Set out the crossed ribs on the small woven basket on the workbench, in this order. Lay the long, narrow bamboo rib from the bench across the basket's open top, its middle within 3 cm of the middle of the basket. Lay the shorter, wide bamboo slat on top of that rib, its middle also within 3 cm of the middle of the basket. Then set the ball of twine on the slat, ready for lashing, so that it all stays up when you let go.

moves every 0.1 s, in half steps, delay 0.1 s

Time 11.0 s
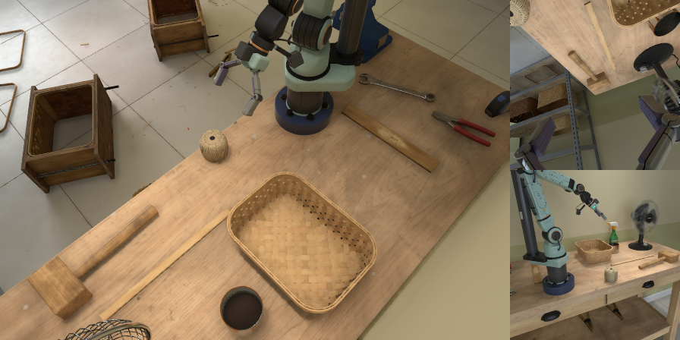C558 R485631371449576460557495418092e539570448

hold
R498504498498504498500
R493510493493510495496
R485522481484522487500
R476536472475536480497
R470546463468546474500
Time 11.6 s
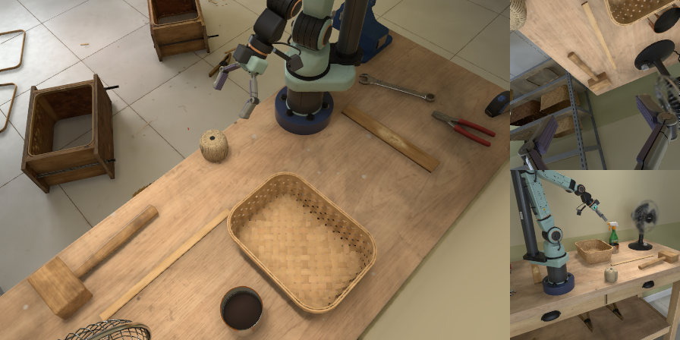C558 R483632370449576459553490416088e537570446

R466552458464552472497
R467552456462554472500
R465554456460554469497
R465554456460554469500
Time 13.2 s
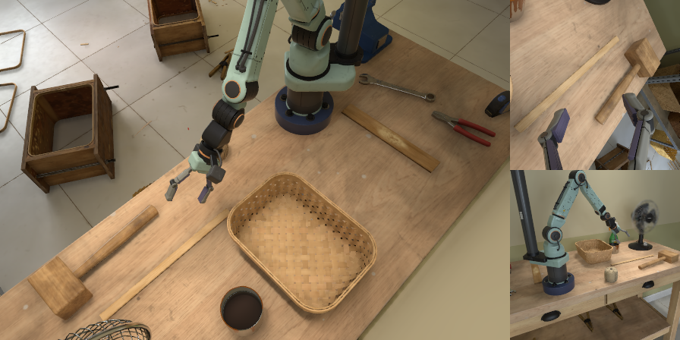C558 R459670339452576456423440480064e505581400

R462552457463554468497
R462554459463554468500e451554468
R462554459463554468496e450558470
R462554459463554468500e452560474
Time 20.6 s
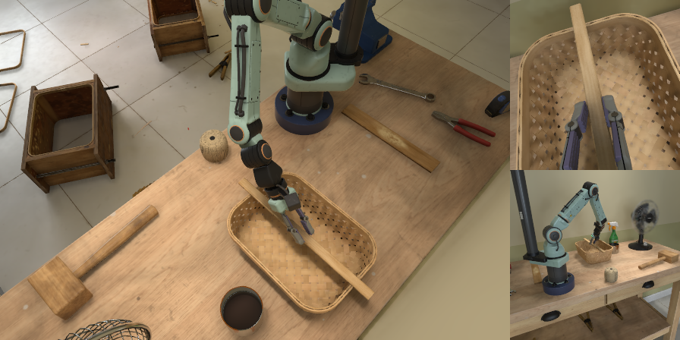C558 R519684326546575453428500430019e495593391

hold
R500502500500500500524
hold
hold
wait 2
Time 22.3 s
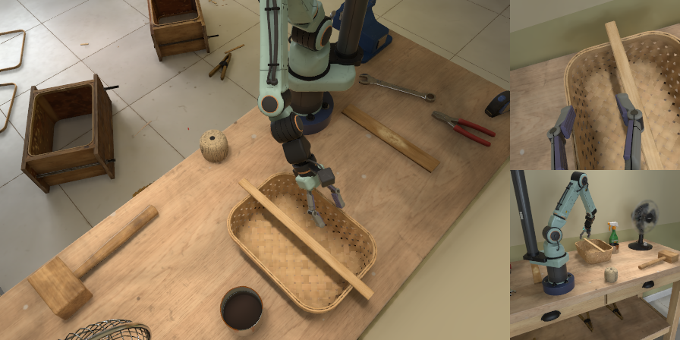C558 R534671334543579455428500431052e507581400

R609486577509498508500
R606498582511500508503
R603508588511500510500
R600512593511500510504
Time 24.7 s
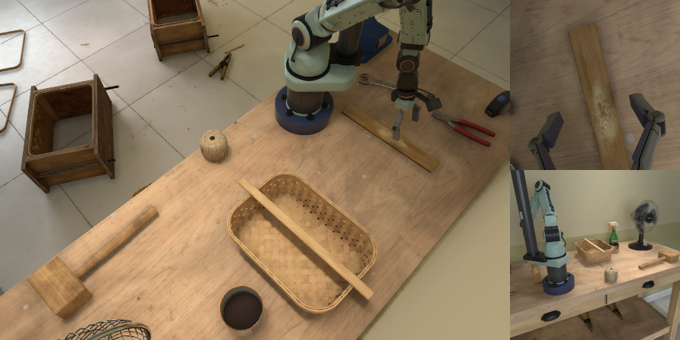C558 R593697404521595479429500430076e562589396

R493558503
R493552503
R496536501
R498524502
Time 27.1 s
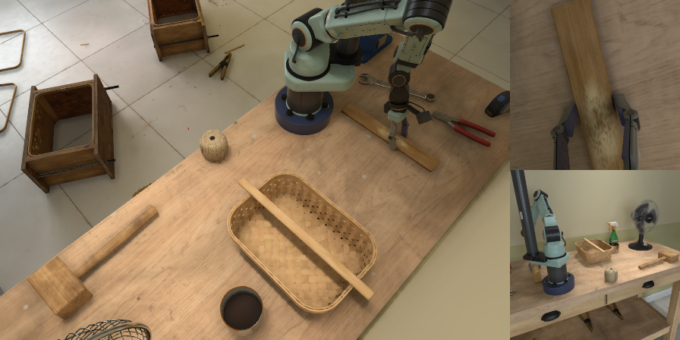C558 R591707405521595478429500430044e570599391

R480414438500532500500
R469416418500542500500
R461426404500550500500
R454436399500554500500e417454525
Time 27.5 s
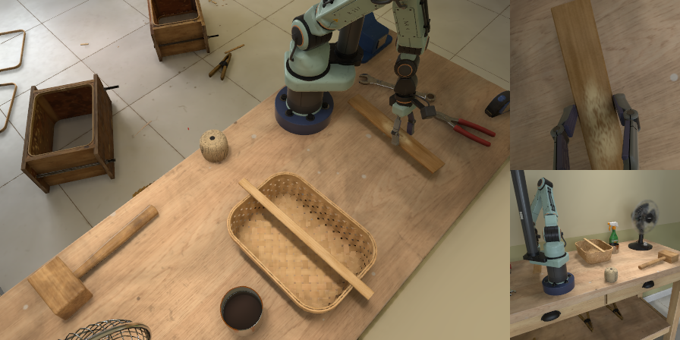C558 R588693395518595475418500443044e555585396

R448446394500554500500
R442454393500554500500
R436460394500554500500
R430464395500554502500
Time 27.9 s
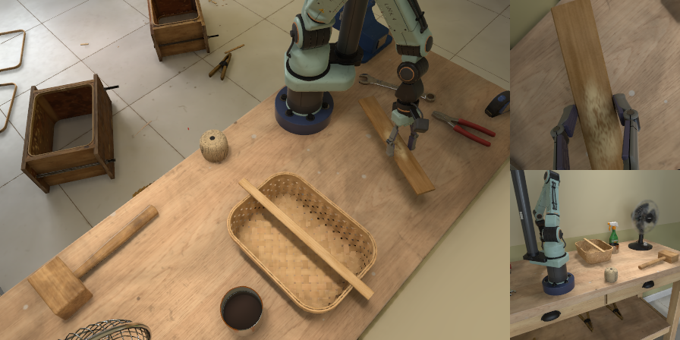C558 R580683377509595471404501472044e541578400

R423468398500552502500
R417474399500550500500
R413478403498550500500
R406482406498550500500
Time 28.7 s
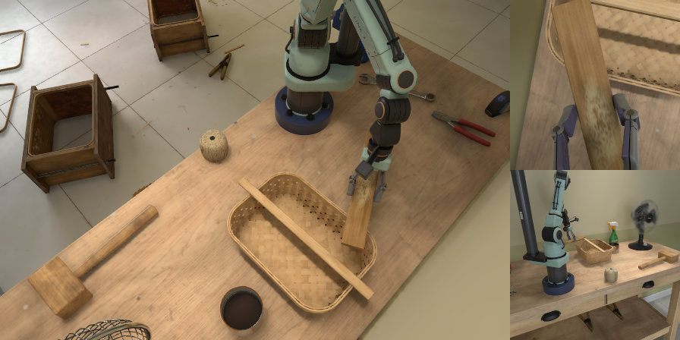C558 R550674342490596472406500534044e530579396

R384498430500542502500
R381502436500542502500
R387504445498538502500
R398506455498534500500
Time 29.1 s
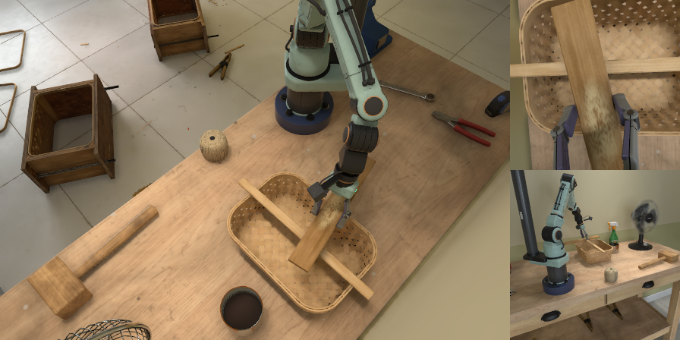C558 R530674329483596476418500558044e524583391

R424504469500524500500
R448502481500516500500
R475502492
hold
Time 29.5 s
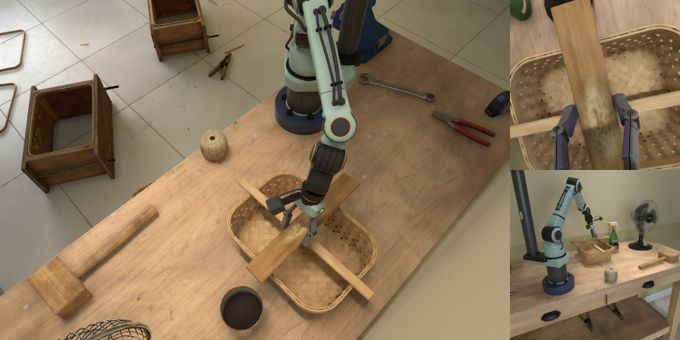C558 R515674323479595479429500571044e520587386

hold
hold
R500506498
R500514498
R498524498
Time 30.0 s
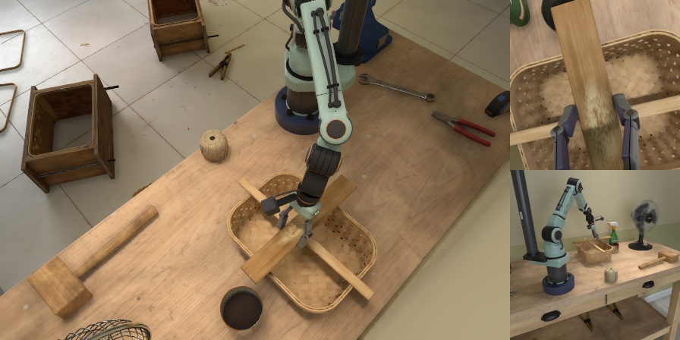C558 R513675322478595479430500572044e519587386

R498530498
R498530498
R500526500
R500518500
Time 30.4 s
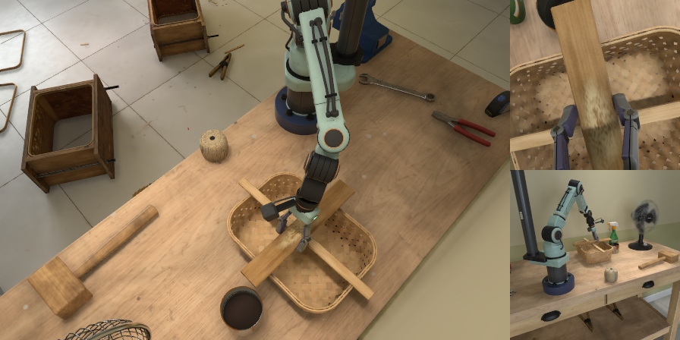C558 R513680322478595479430500572044e519590384

R500512500
hold
hold
R500502500500500500524
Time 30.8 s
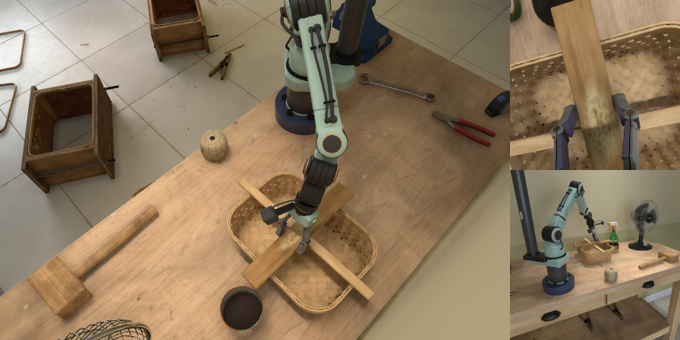C558 R513682322479595479430500572044e518591383

hold
hold
hold
hold
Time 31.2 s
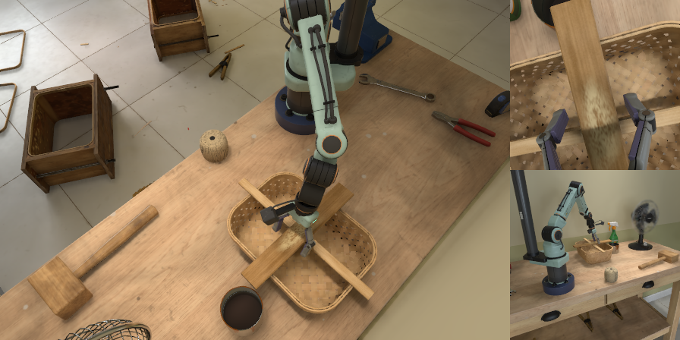C558 R513682322479595479430500572069e518591382

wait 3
R491488505500504500500
R480474513498508502503
R457454529497516504500
R435442548495524507506
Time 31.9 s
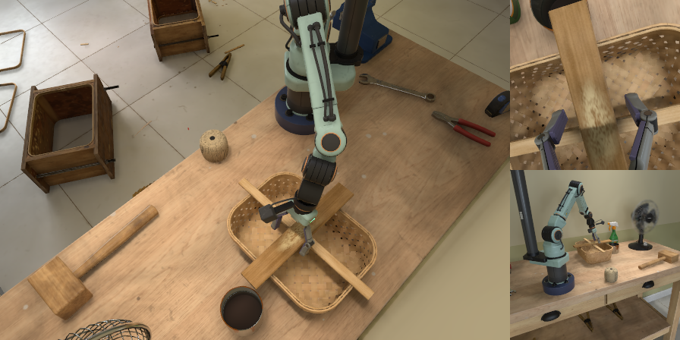C558 R511681323478595479432500573068e518590384

R414444567494534509500
R406456580492538511500e481458564
R404476592494542513500
R407492598494544513505
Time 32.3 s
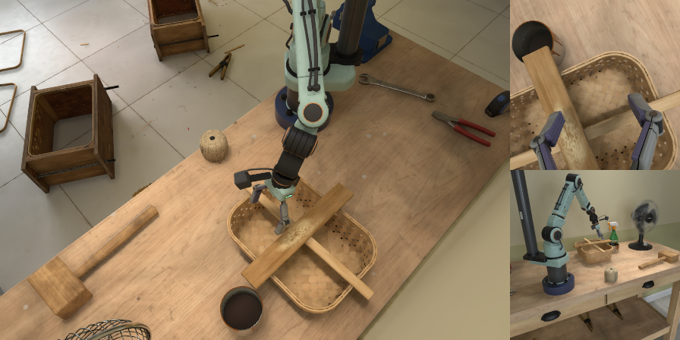C558 R498671333470593480445500584074e516582394

R412504605495546515500
R419510610495548515504
R428514616495548515500
R438520622497548516503
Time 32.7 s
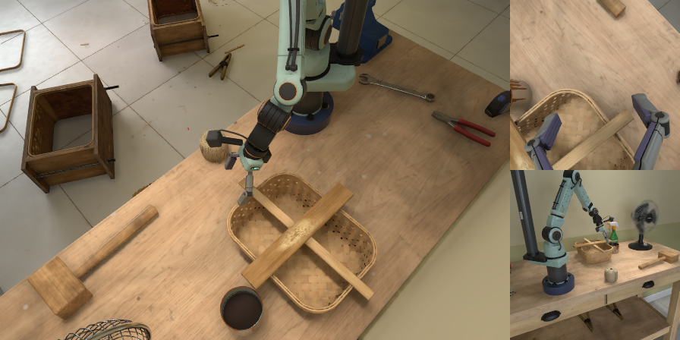C558 R482671351457589487470500596083e514578402

R447526623499548516500
R457532625501550516503
R465538626501550516500
R474546623501550516500
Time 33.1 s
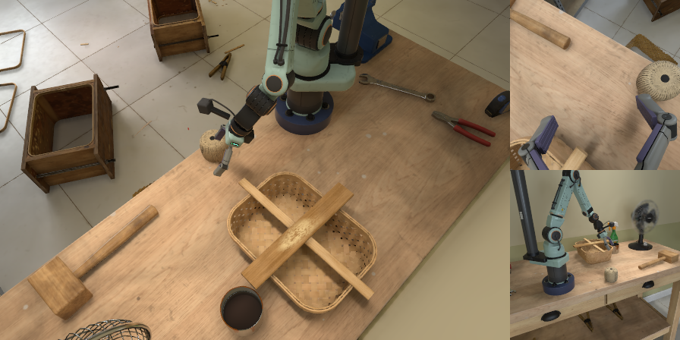C558 R472675372447585500500500600089e512577404

R486552611504546515500
R495552594504540513503
R500542565503526509500
R502530539501516506500e476528472
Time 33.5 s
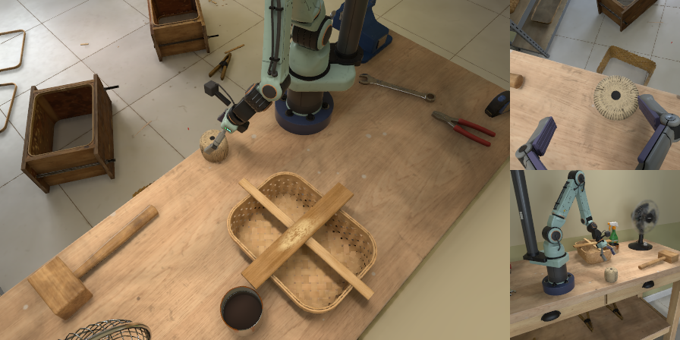C558 R468684393442579517528500596092e508581398

R501516516
hold
hold
hold
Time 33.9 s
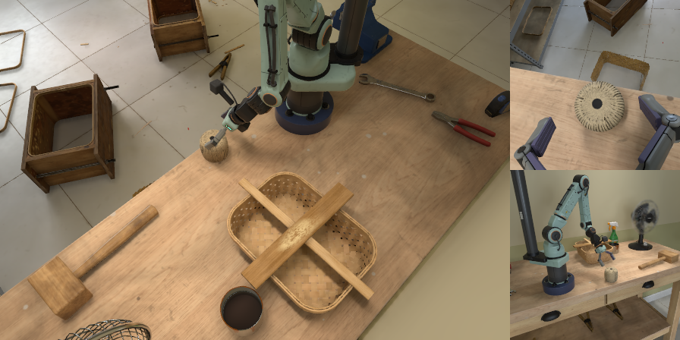C558 R468688398441578522535501594092e505585395

R496514499
R494530501
R489554504
R487568506
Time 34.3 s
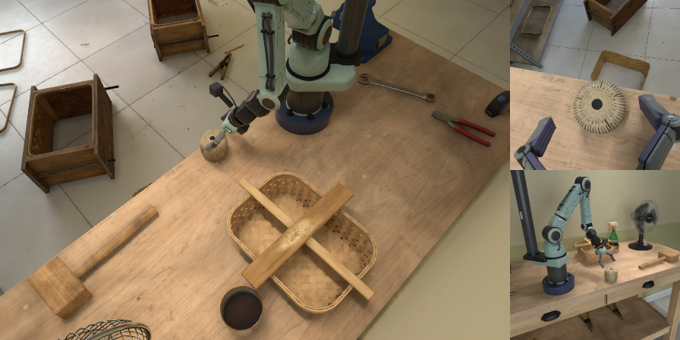C558 R468691398441578522535500594092e503587393

R487570506
R489562504
R493544503
R496528501
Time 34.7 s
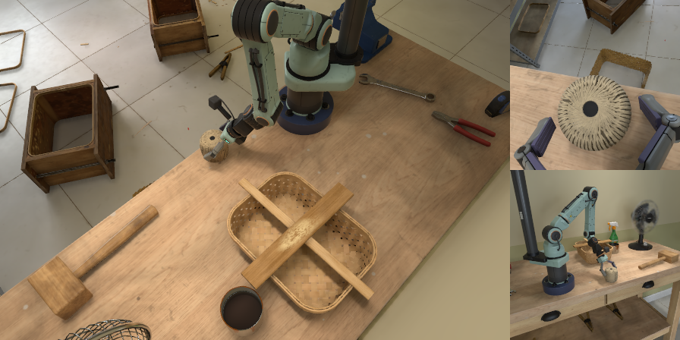C558 R465703399441578522535500594092e497598385

R498514500
hold
hold
R500500500500500498460
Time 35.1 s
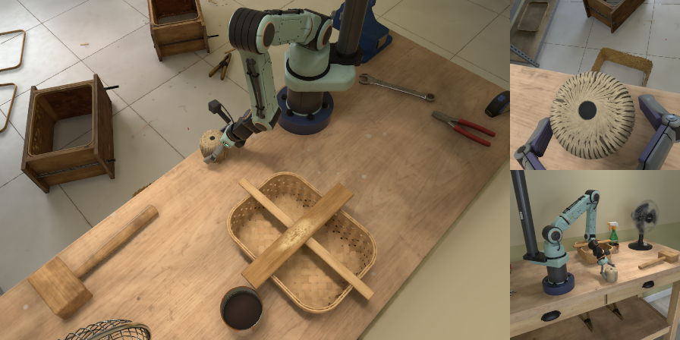C558 R465705399441578522535501594092e496602383

R500500500502500500460
R500500500500500500460
R500500500500500500460
R500500500500500500460
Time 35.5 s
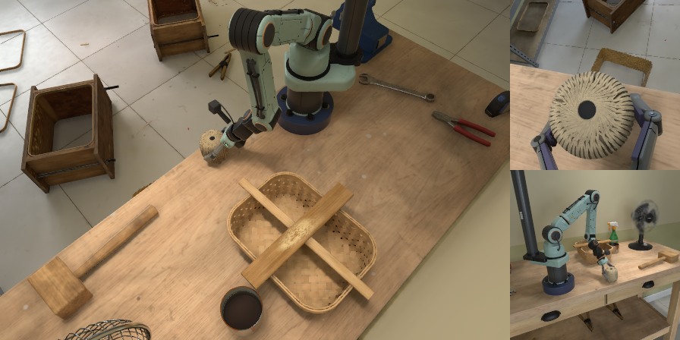C558 R465705399441578522535500594072e496602382

R500500500500500500490
R500500500500500500490
R500500500500500500490
hold
hold
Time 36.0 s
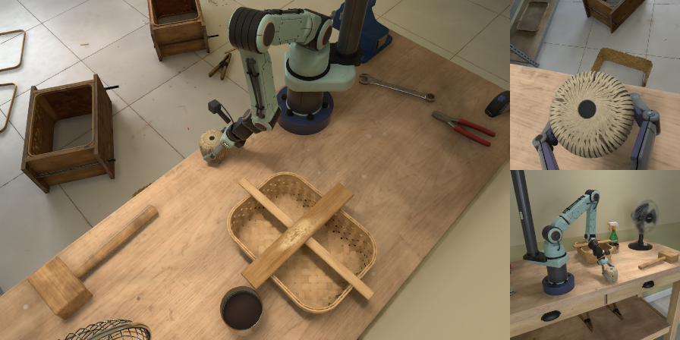C558 R465705399441578522535500594071e496602383

hold
hold
R505486497500498500500
R512466490500494500500
R529434474500486500500
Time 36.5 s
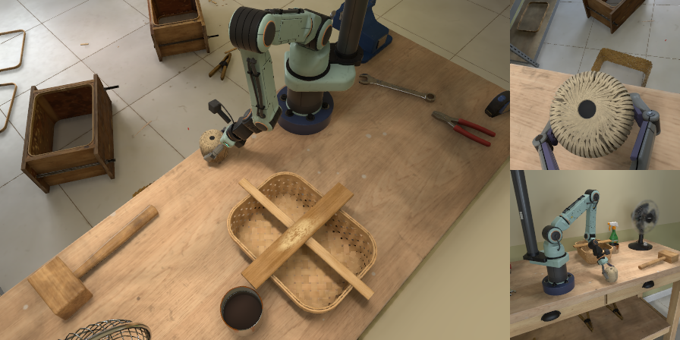C558 R465704399441578522534500594071e496601383

R541408458500478500500
R554394442500468500500
R562394431500462500500
R566402420500458500500
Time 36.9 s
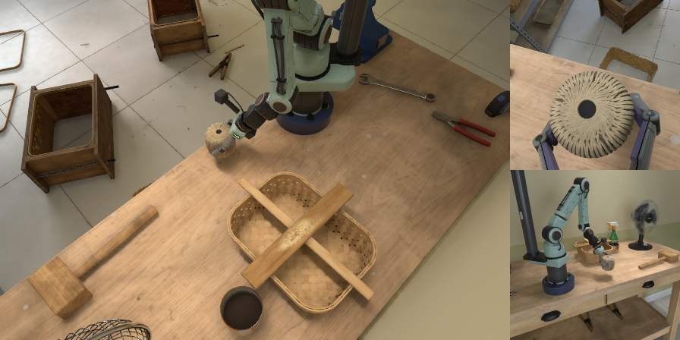C558 R473688391438578513520500598071e506587390

R567410410500456500500
R567422399500454500500
R566432391500454500500
R567444385500456500500
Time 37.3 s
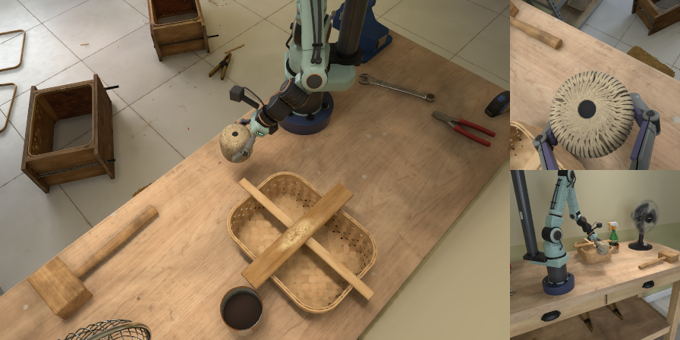C558 R485673375437578496493500600071e520576403

R570454382500456500500
R573466378500458500500
R575476378500460500500e508518463
R580488379500464500500
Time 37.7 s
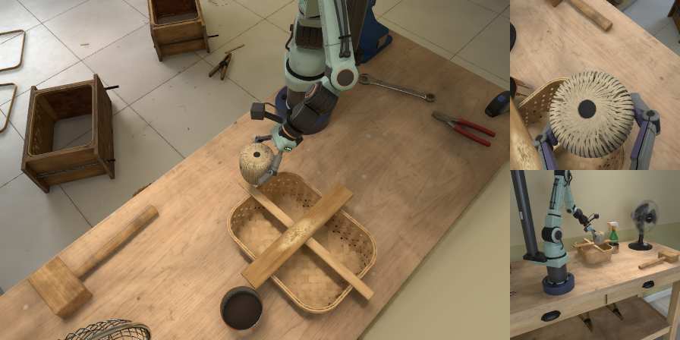C558 R498665354440578480467500595071e525575405

R582498384498466500500
R578512393498470500500
R569522410498474500500
R551524435500482500500
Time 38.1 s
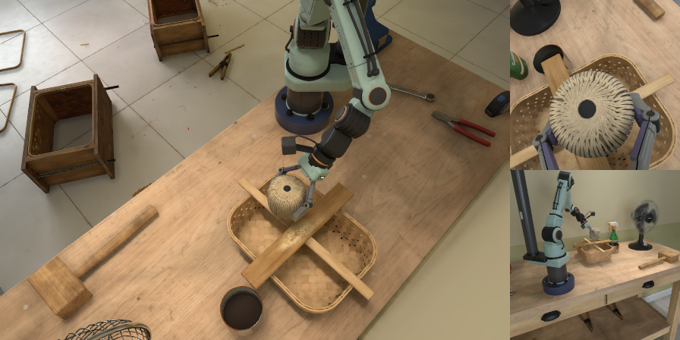C558 R512665334446578468449500586071e527580395

R533522461500488500500
R515514480
hold
R502500498
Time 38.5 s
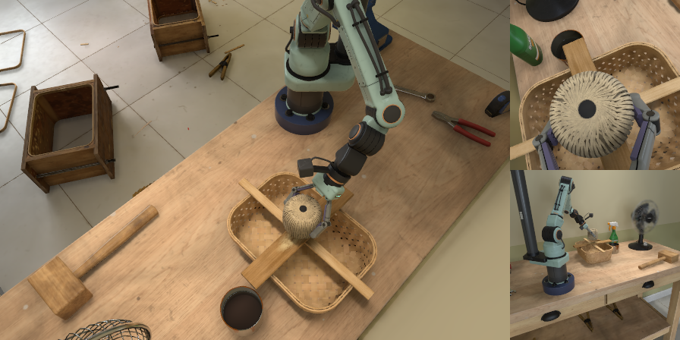C558 R518669327448578465443500582071e529585388

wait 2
R500506500
R500514500
R500524500
R500530500
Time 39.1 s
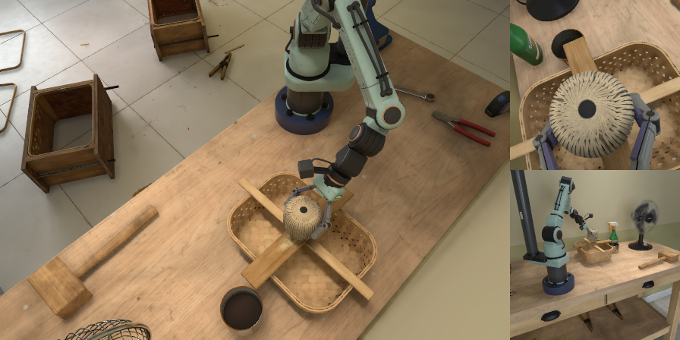C558 R518669327448578464443500582071e529586387

R500530500
R500526500
R500518500
R500512500
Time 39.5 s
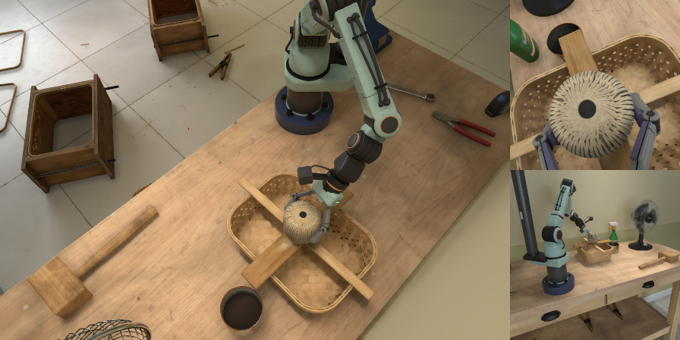C558 R518675327448578465443500582071e530588384

hold
hold
hold
R500502500500500500521
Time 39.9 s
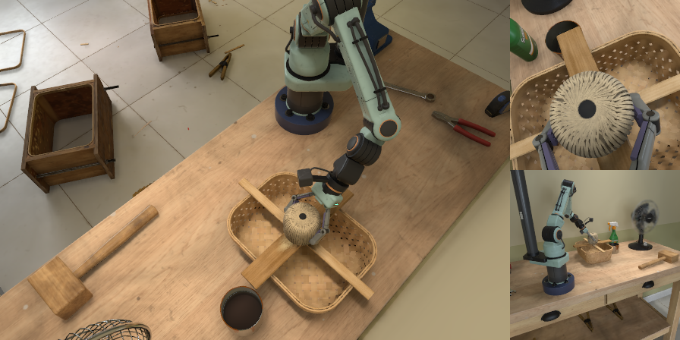C558 R518676327448578464443500582071e530589384

hold
hold
hold
hold
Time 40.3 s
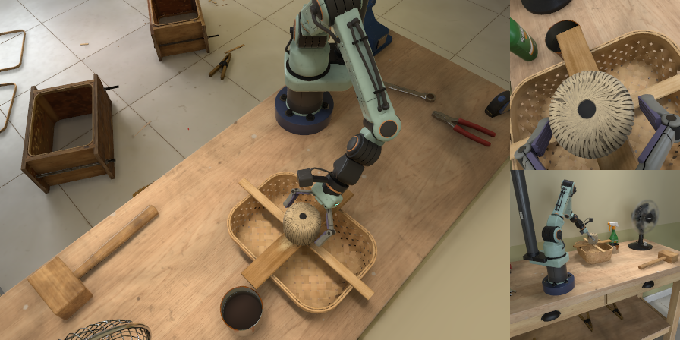C558 R518676327448578464443500582092e530589383

hold
R500494500
R500484502
R502464502
R505440505
R513418508
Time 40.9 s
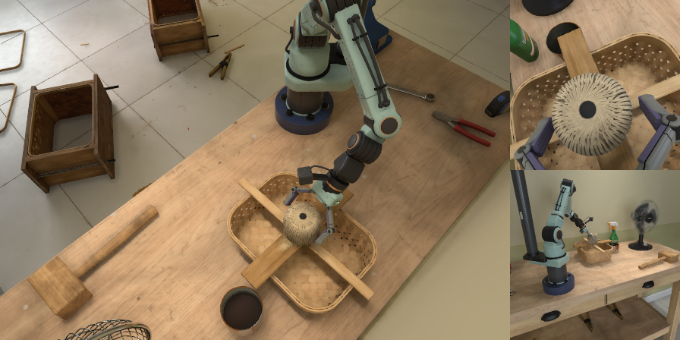C558 R518674327448578464443500582092e530588385

R522406514
R529404519
R533410522
R531428521
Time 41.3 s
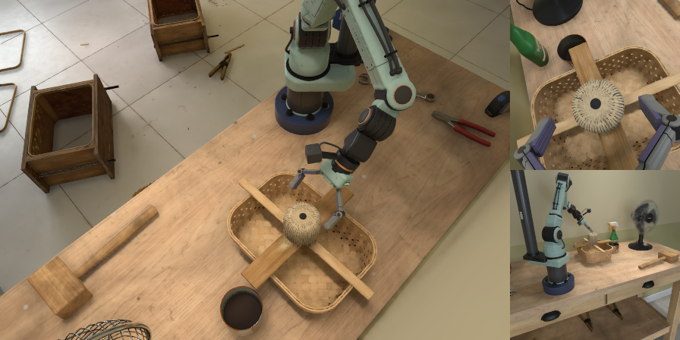C558 R521658329448578464443500582092e531580394

R524450516
R516472511
hold
hold
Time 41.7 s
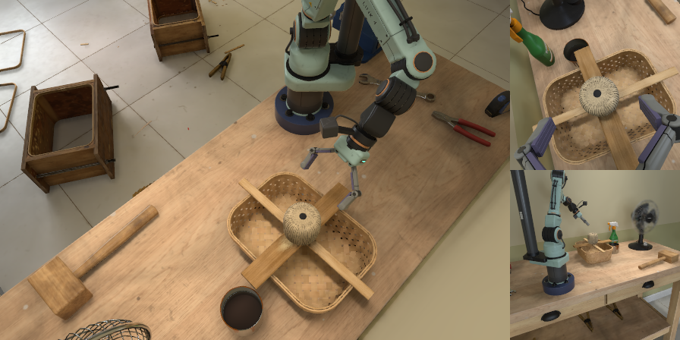C558 R526648332448578464443500582092e533577401

R500500500
hold
hold
hold
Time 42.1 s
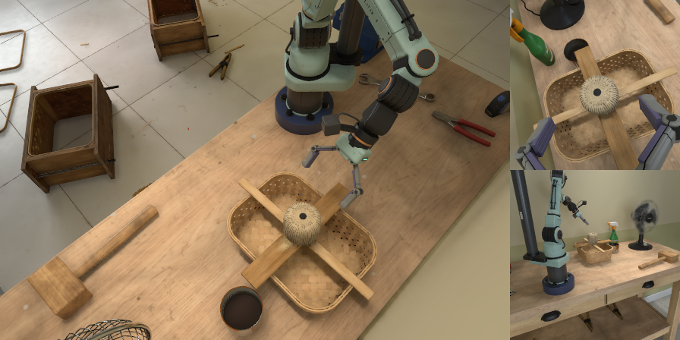C558 R526647333448578464443500582092e533577401

hold
hold
hold
hold
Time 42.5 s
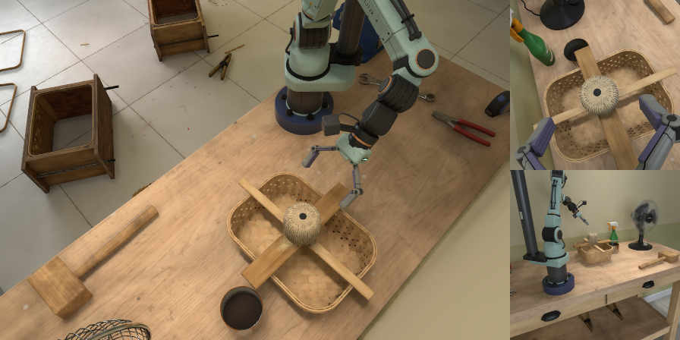C558 R526647333448578464443500582092e533577401

done
